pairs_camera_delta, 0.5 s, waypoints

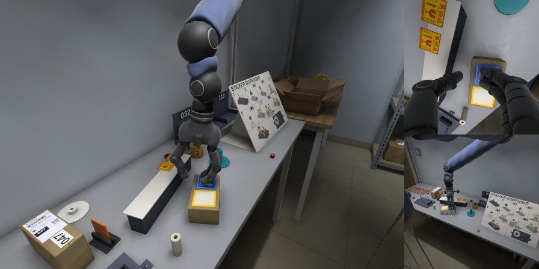R -21 118 593, -11 88 46, 99 13 -2, 35, tips 0 -30 177, 15 27 179, -15 29 178. Base. Camera 458, -3 -89 -45

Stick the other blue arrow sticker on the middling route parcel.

position x=-5 y=+4 z=+2 rotation rx=+0.1 ry=+0.1 rz=+0.0 grip=-1 thumb thumb_x=+0 thumb_y=+0 thumb_z=+0 index index_x=+0 index_y=+0 index_z=-1 middle middle_x=+0 middle_y=+0 middle_z=+0 | base forward=+0 left=+0 turn_left=+0.0
